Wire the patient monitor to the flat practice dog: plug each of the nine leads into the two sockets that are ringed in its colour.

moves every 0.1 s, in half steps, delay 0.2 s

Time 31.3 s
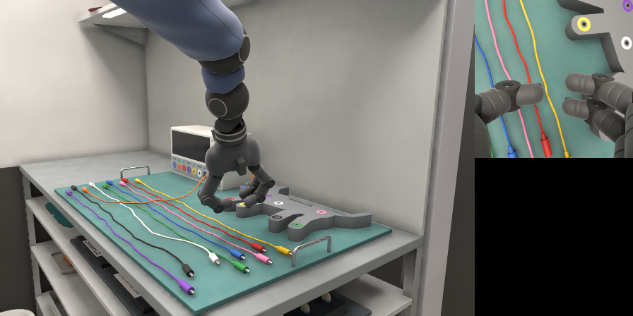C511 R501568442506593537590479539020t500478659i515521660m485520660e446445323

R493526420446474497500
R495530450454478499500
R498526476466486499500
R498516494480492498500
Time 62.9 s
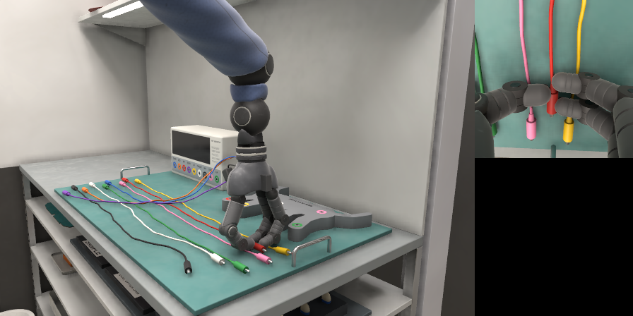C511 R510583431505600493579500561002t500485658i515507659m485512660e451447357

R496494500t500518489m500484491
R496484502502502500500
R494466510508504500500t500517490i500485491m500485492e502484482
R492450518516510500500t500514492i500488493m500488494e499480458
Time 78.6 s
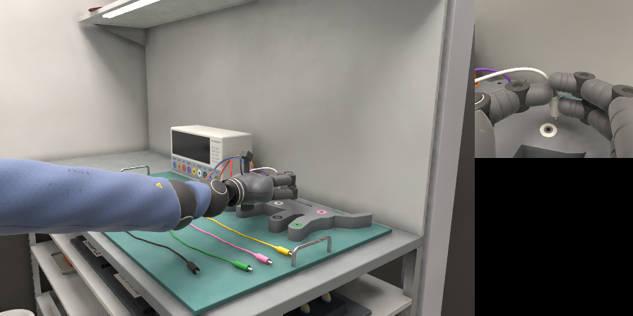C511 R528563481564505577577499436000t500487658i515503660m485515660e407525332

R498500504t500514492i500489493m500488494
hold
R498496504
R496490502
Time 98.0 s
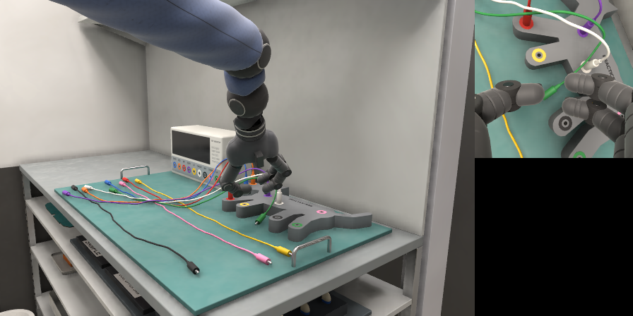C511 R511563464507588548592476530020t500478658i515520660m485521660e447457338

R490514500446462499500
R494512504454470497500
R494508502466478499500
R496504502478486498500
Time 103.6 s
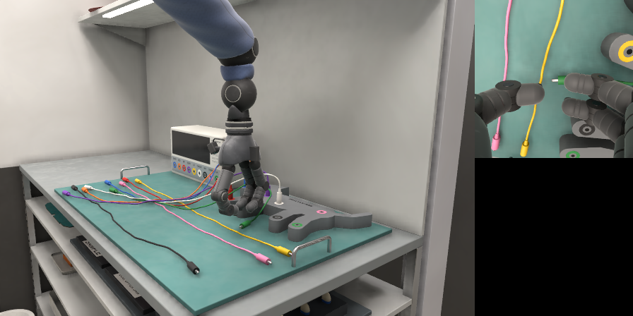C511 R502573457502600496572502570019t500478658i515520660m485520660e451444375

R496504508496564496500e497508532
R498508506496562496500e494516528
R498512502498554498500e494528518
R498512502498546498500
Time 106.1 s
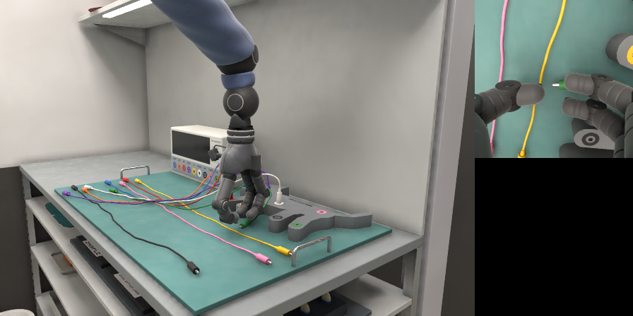C511 R503578455500600500559500581019t500478658i515520660m485520660e452440374

R498518502
R498512502
R496506502
R496502500
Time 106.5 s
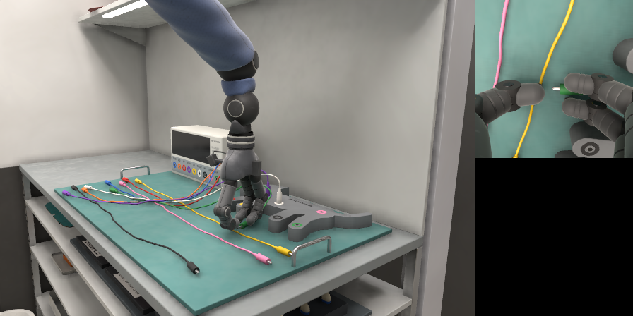C511 R503581455500600500556500583019t500478658i515520660m485520660e451443375

R496500498
R492498494
R486498490500502500500
R482496484
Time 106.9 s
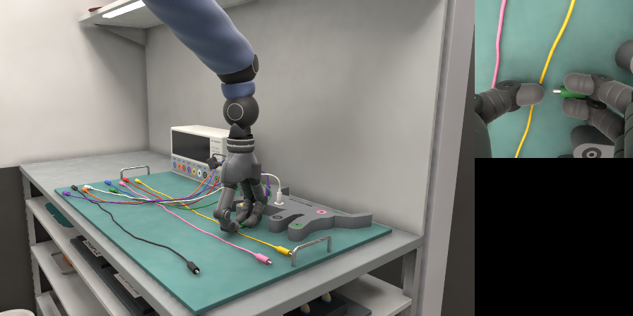C511 R503582455500600500557500582019t500478658i515520660m485520660e451443373

R480498482500502500500
R478498480500504500500
R476498482
R480496484500502500500e502496484
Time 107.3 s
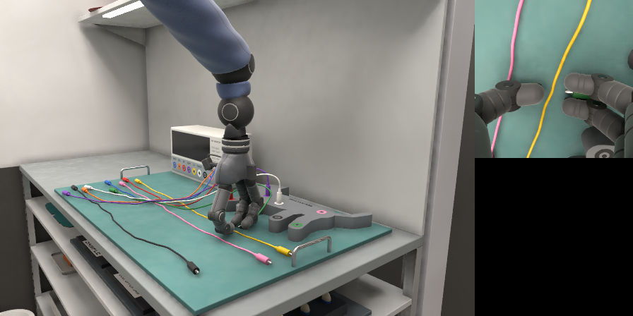C511 R499582451500600500558500581019t500478658i515520660m485520660e452443367

R486496488
R490496494
hold
R498494502
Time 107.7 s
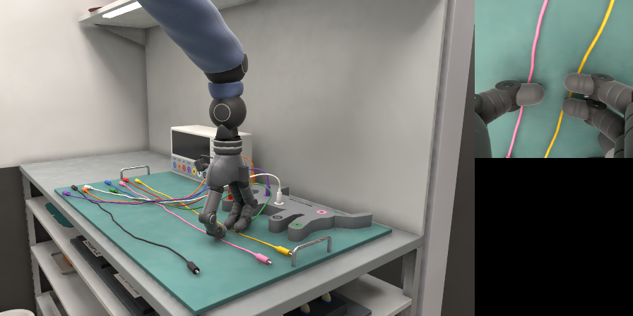C511 R496582448500600500559499581019t500478658i515520660m485520660e452442364

R500488502
R498482502
R498476500
R498474502500502500500
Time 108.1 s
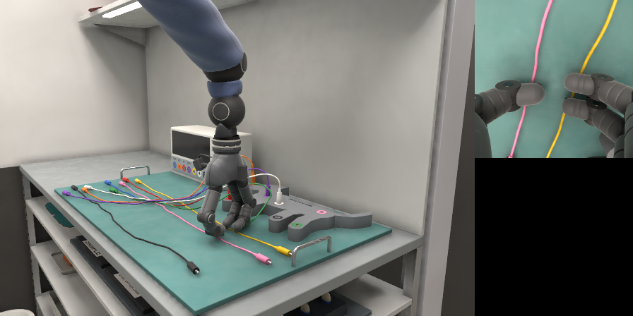C511 R496581448500600500559500581019t500478658i515520660m485520660e452441363

R500482504498510500500
R500492506498520500500
R504494510496534500500
R506492514496548500500e498522524
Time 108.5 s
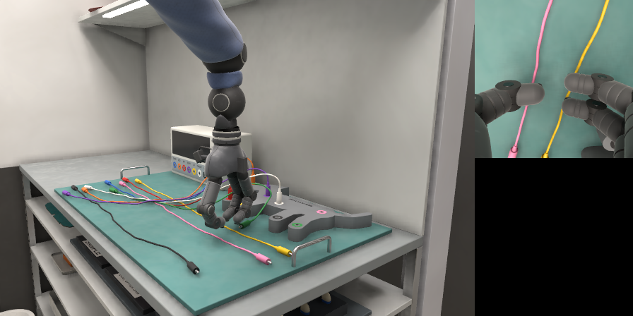C511 R496577448500600500563500578019t500478658i515520660m485520660e452440363

R508490520496562498500e498522530
R508490520494568498500
R510490522494570498500
R510490520494572498500
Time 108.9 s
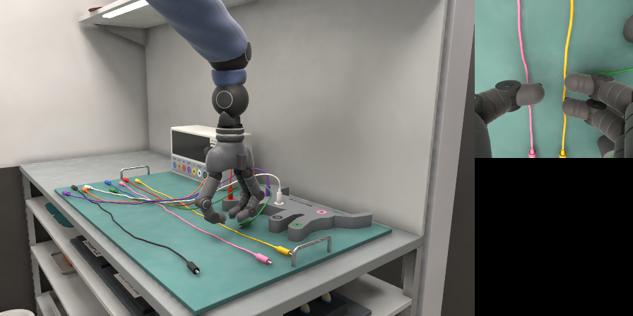C511 R497576451500600498587501549019t500478658i515520660m485520660e452444367

R508494518494572498500
R506498516494568498500e491526532
R504502510496562498500e494522530
R502504508496554498500e492528524
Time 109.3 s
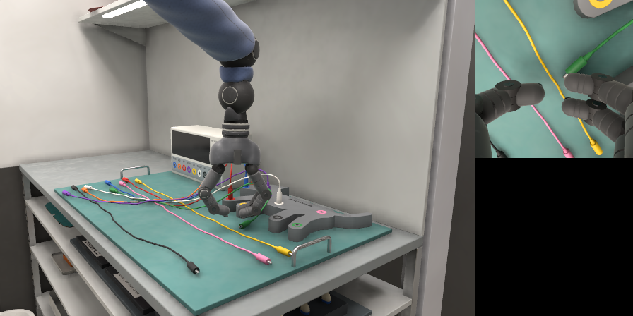C511 R500575454498600494600502498019t500478658i515520660m485520660e450450373

R498506506498538498500e490548512
R498504504498522498500e486558504
R498502498498510498500
hold
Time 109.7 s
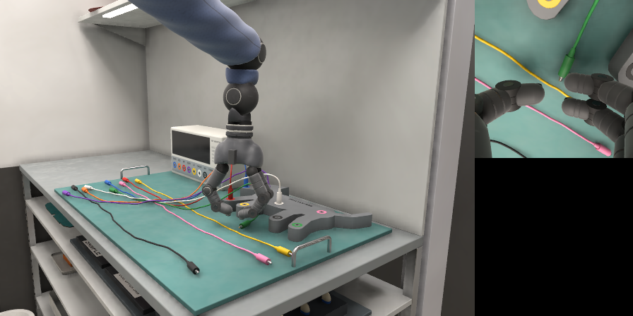C511 R500576456497600493593501464019t500478658i515520660m485520660e448458374

hold
hold
R498498502500492500500
R498498502502482500500
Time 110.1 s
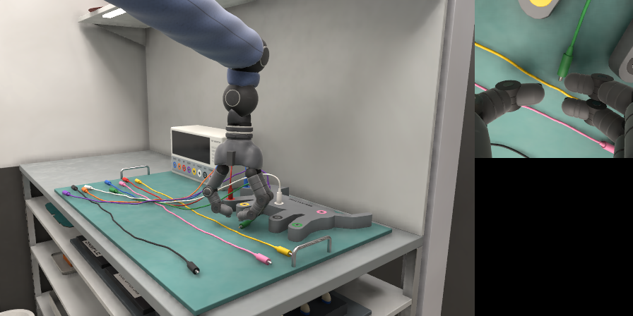C511 R500576455497600493592500462019t500478658i515520660m485520660e448459374

R500498502502466502500
R500498500502452502500
R502500502504438500500
R500500500506430500500
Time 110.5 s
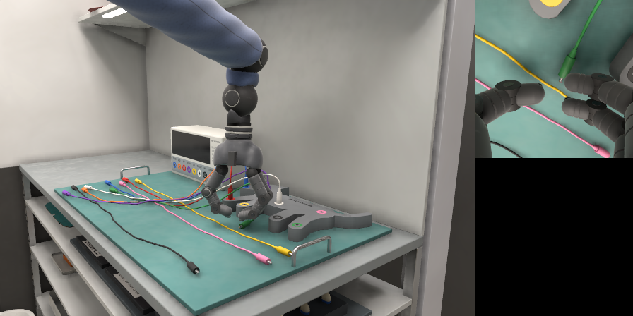C511 R501576455498600493598501479019t500478658i515520660m485520660e449458374

R500500500506428502500
R502500500504428502500
R504500502504428502500e502478500
R502500500504428502500
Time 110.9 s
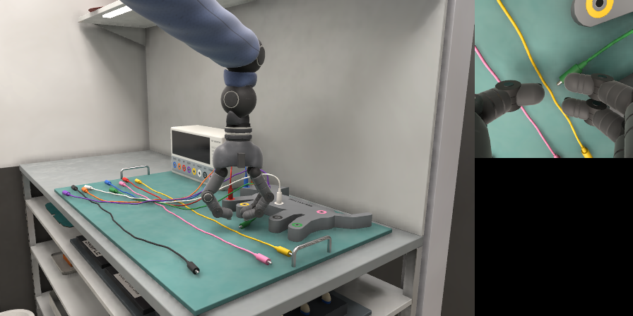C511 R501577455500600496596502529019t500478658i515520660m485520660e450454371

R500500500504434502500
R500498502506442500500
R500498500504460500500e502486500
R498500500502474500500
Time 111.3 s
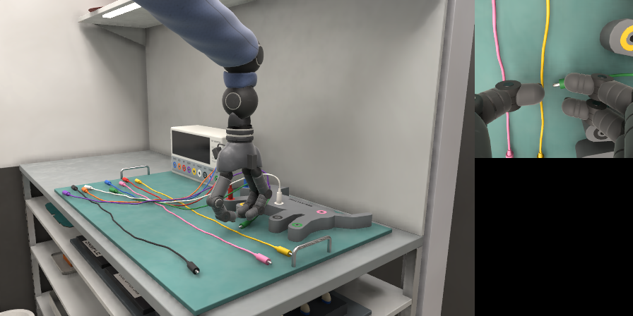C511 R502577455500600499570501572019t500478658i515520660m485520660e450450370

R498510502
R498520504500496500500
R498520502
R498514502
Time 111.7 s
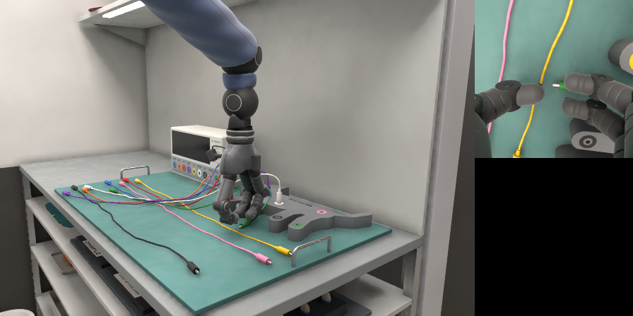C511 R503579455500600500557500582019t500478658i515520660m485520660e450449371

R498508500
R496504500
R496502500
hold
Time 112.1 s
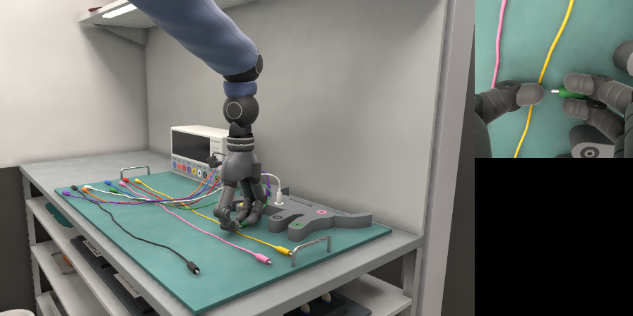C511 R503582455500600500557500582019t500478658i515520660m485520660e450451371

R498498502m500501500
Rm500501501
hold
R498498502i500501500
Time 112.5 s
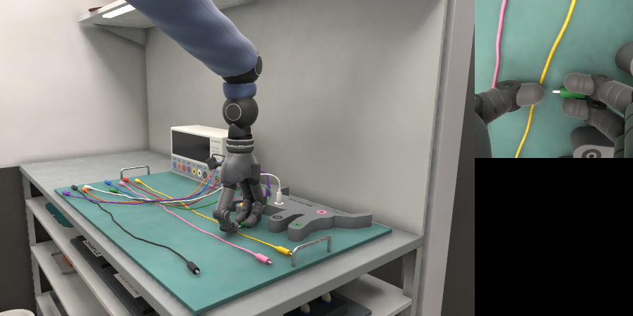C511 R502583455500600500557500582019t500478658i515520660m485520660e450451371

R498500502
R496500500
R492500496
R486500490
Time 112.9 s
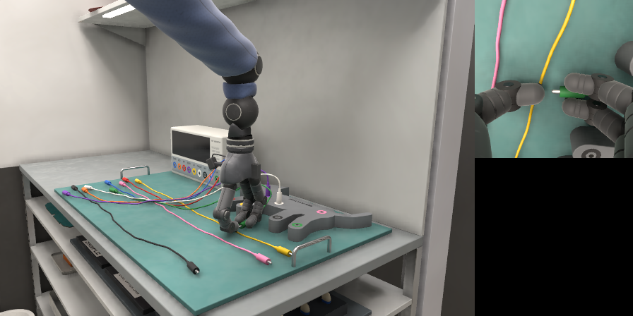C511 R502583455500600500557500582020t500478658i515520660m485521660e450451371

R482498484
R480498480t500499501
R478498480
R478498482
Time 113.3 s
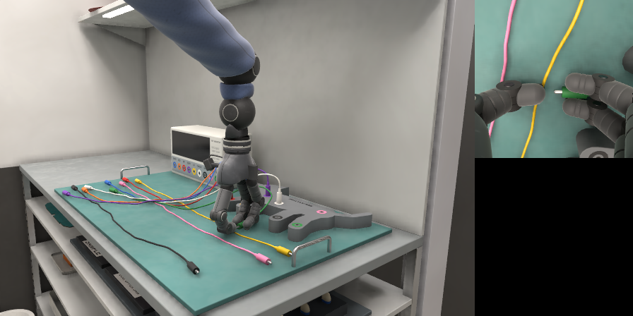C511 R500583453500600500557500582020t500479658i515521660m485521660e450451366

R480496486i500499500
R484498490
R490498494m500499500
R494496498
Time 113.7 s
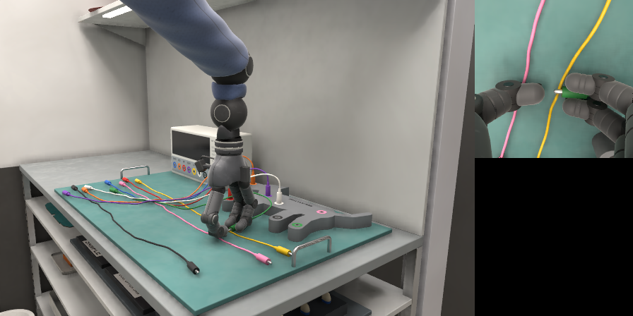C511 R496583449500600500557500582020t500478659i515521660m485521660e450451361

R498492500e502496508
R498486502e502490506
R498480504
R498476502
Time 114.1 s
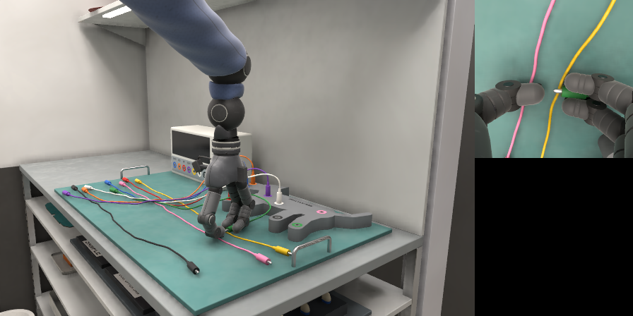C511 R495582448500600500557500582020t500478659i515521660m485520660e451450360

R498472502500502500500
R500478502500508500500
R502488506498518500500
R504494510496534500500
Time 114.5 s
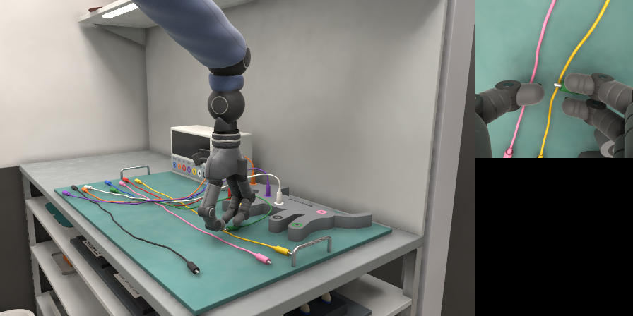C511 R495577448500600500558500582020t500478659i515520660m485520660e451447359

R504494516496548500500
R506492518496560498500e496518526
R508490520494568498500
R508488520494570498500
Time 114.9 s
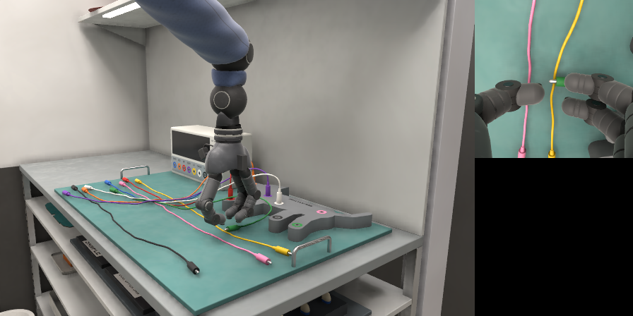C511 R496576450500600498578501562020t500478659i515520660m485520660e451450363

R508490520494572498500
R508494518496572498500
R506498516496570498500e495522538
R504502510494564498500e493518534
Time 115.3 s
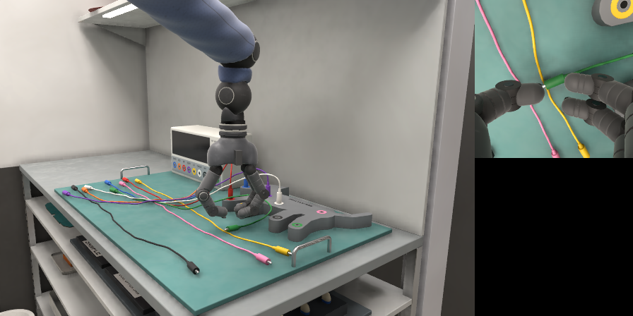C511 R499574454499600495599502515020t500478659i515520660m485520660e449455369

R502504508494556498500e492518530
R500506504496542498500
R498504504498526498500
R498500502
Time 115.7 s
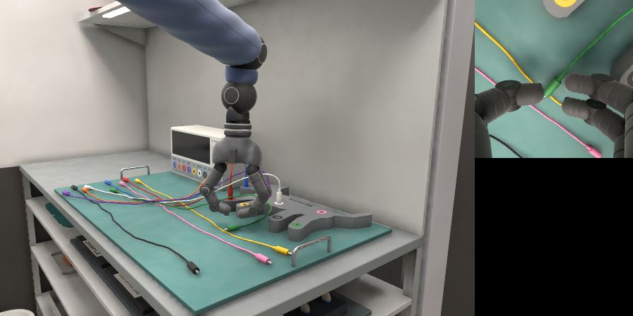C511 R500576456497600493596501471020t500478659i515520660m485520660e448459374

R496498500500502500500
R498498500500500500500
R498498502
R498500502500502500500
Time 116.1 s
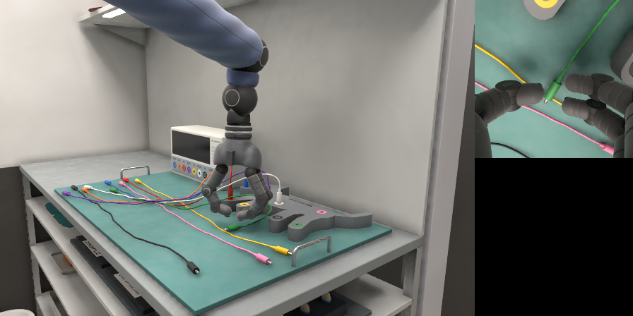C511 R500576456497600493593500463020t500478659i515520660m485520660e448459374

R500510502500510500500e488538508
R502522498500516498500e478574504
R498530496500512498500e480568506
R496526498e490532510
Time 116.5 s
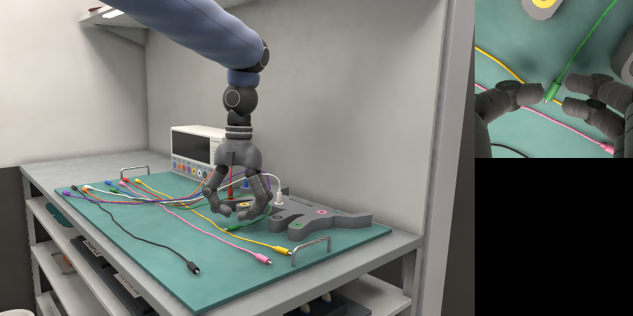C511 R500578456496600493591500459020t500478659i515520660m485520660e446467374

R496518502e498506516
R498512502e500498512
R498504502500500500500e500496512
Ri500501501
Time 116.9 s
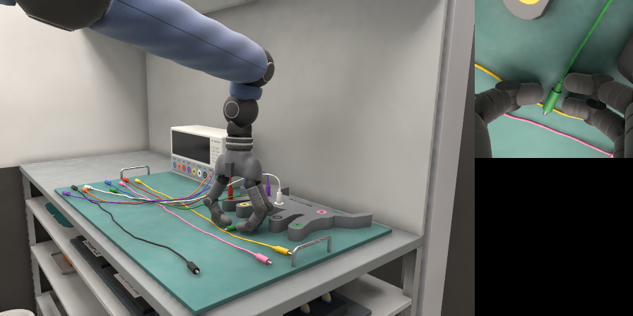C511 R500583455497600493590500456019t500478659i515520660m485520660e445470375

hold
hold
hold
Rt500505500i500496501m500495500
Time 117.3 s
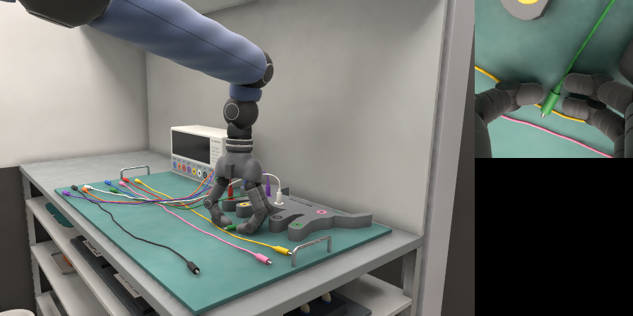C511 R500583455497600493590500456019t500478659i515520659m485520660e445470375

hold
Rt500505500m500495500
Rt500504500i500496501m500495500
Rt500503500i500496501m500495500
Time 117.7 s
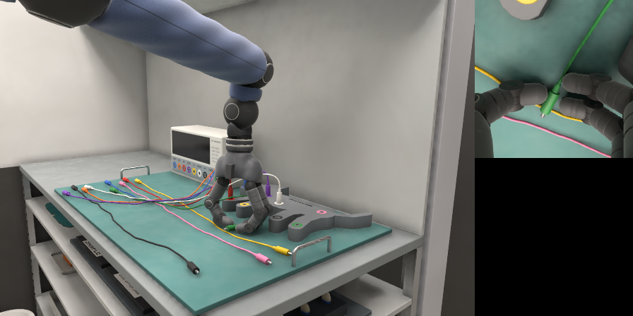C511 R500583455497600493590500456011t500483659i515517660m485516660e445470375

Rt500503500i500495501m500495500
Rt500499499i500495500m500500499
Ri500495500
Ri500495500
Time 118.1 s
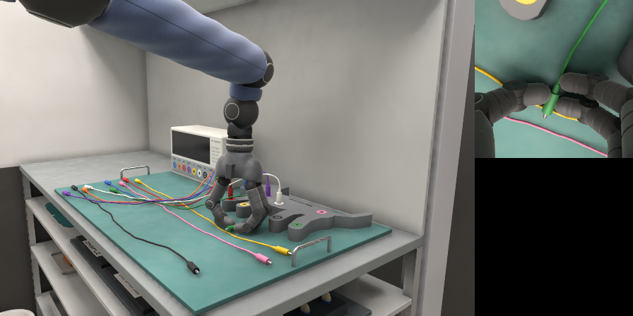C511 R500583455497600493590500456007t500484659i515515660m485512661e445469375

Ri500495500
Ri500495500
Ri500495500
Ri500495500
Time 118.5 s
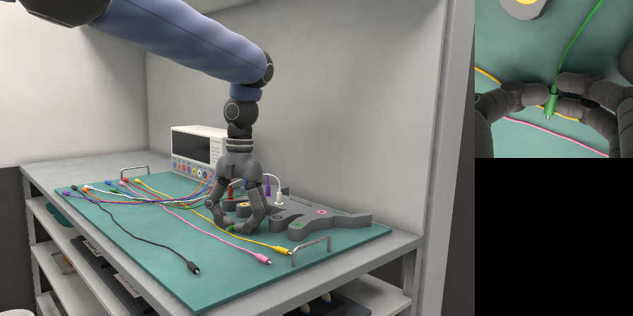C511 R500583455497600493590500456006t500483658i515511660m485514660e445470375

Ri500495500
Ri500495500
Ri500495500
Ri500499500
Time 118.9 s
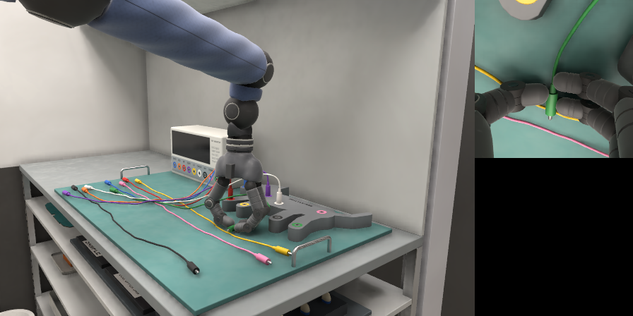C511 R500583455497600493590500456006t500483659i515508660m485514660e445470375

Rt500508496i500495496m500494497
Rt500515492i500489493m500488494
Rt500520488i500485490m500484491
Rt500518489i500485491
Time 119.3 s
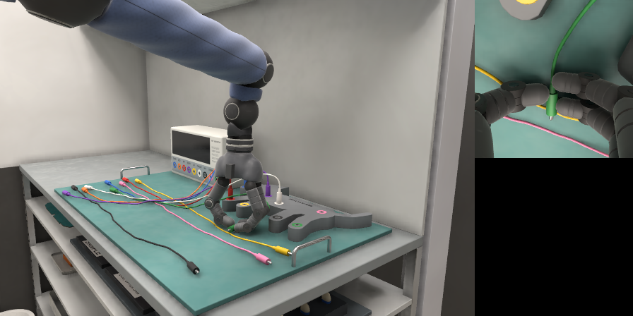C511 R500583455497600493590500456002t500485657i515507659m485513660e445470375

hold
Rt500518489i500484491
hold
hold
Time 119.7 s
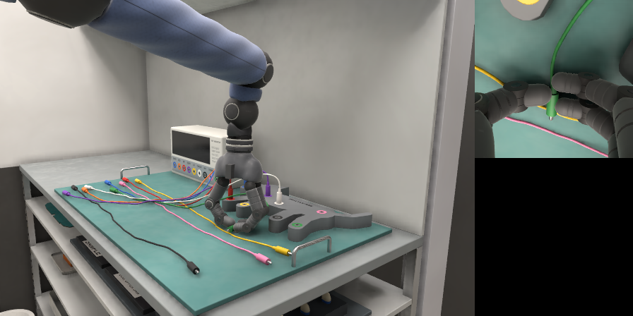C511 R500583455496600493590500456001t500486658i515507659m485512659e445470375

hold
R498494500
R498484498
R496464484500492500500t500517489i500485491m500485492e512470482
R491448466500480500500t500514491i500487493m500488494e521440458
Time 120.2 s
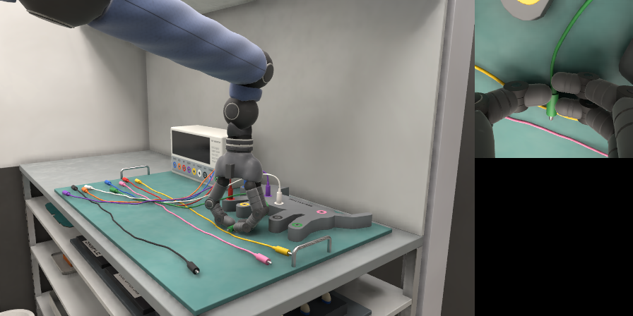C511 R500583455496600493590500456001t500486658i515506660m485512659e445469374

R489444434500464500500e529408432
R484452406500450500500t500516490i500486492m500486493e525406410
R484470380500438502500t500518488i500484490m500484491e510434386
R482494372500432502500t500519487e498462380
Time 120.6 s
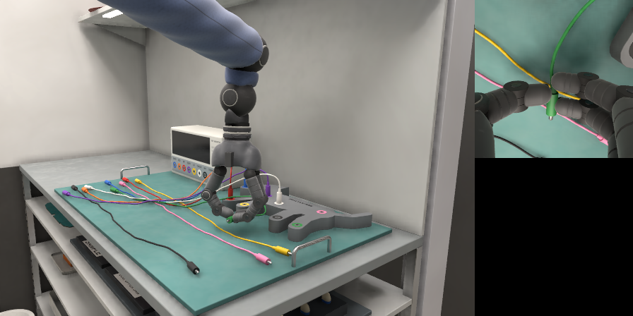C511 R499573445499600492596499474001t500486658i515506660m485512660e450452359

R484518384500432502500m500484491e492482400
R488532404500432502500i500484490e489490418
R491540440500438502500e491500452
R494540470500448502500
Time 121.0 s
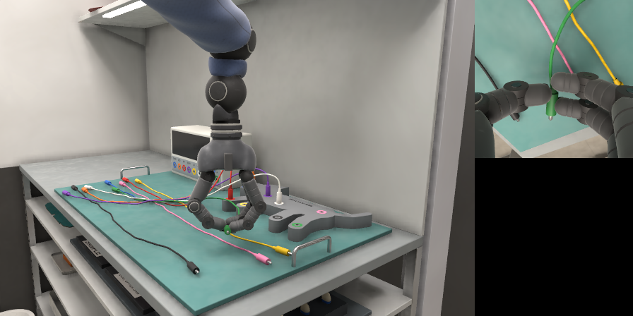C511 R496574420502600492597499522001t500486658i515506660m485512660e449446336

R494530490498462500500
R496520498500476500500
R498508502500488500500t500518489m500485492
Rt500515491i500487493m500487494
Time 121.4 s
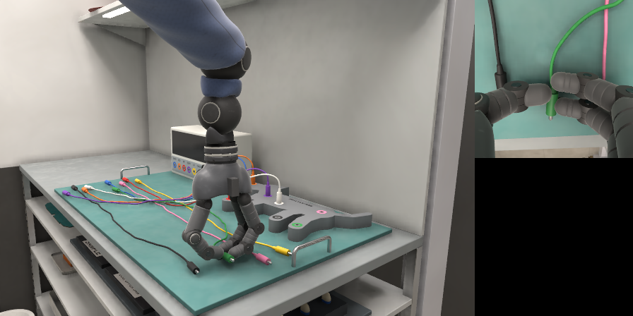C511 R495582414504600493584500554000t500486658i515506660m485512660e448447334

R498496502t500514491i500488493m500488494
hold
Rt500515491
hold
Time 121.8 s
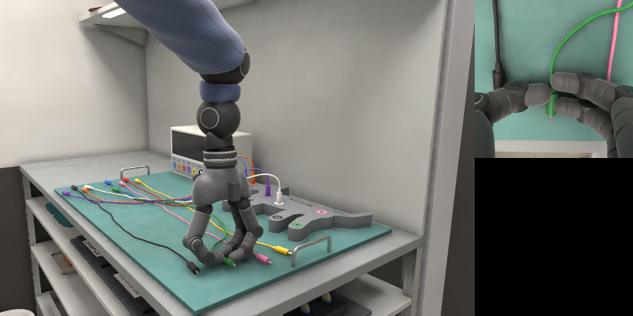C511 R495582414504600493583500556001t500486659i515506661m485512660e448447334

R500492496500502500500
R502484486500504500500
R508474470500508498500
R511466450500512500500
R515468438500514500500e491480454
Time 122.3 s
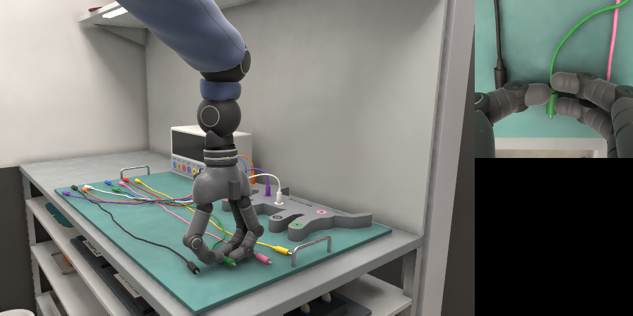C511 R496581412504600493584500555001t500486659i515506661m485512660e448446330

R517480432500516500500e489486454
R515492442500514500500e489494462
R511500462500508500500e494506480
R504506496e500510504
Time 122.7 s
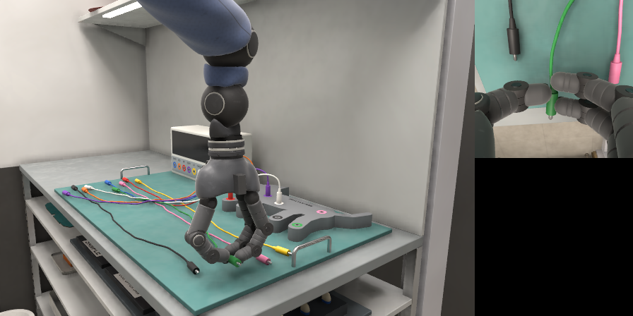C511 R500576398504600493589500545001t500486659i515506661m485512660e446442320

R496512530498496500500
R491516552498490500500
R489520556500488500500
R491520544500490498500
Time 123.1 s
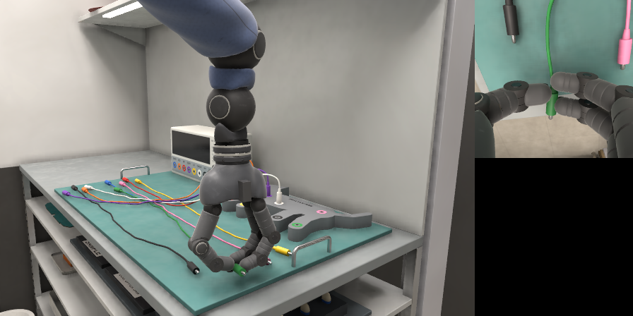C511 R500578399504600493589500546001t500486659i515506661m485512660e446444324

R492516530500492498500
R494508516
R496502506500498500500
hold
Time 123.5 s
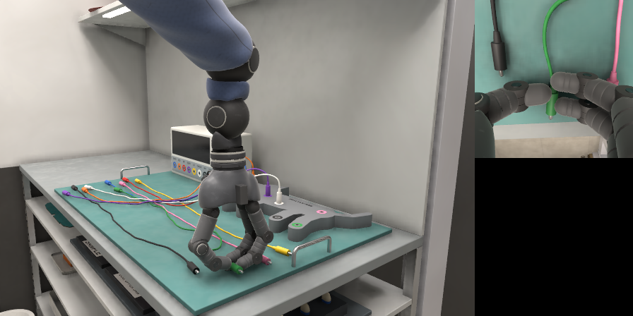C511 R499582407505600493586500551001t500486659i515506661m485512660e447447329

hold
hold
hold
R498498504t500513492i500490494m500489494
